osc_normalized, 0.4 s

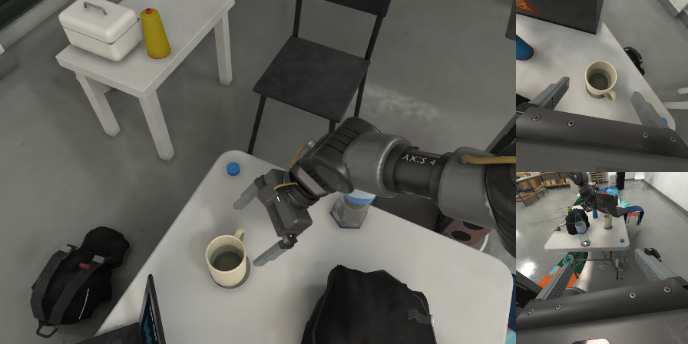R 464 -62 363, -9 92 -37, 98 14 12, 110. L 414 649 172, 44 46 -77, 72 -69 0, 110. Camera 270 911 826, 24 -49 -84, -89 -45 1

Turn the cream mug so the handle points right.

done
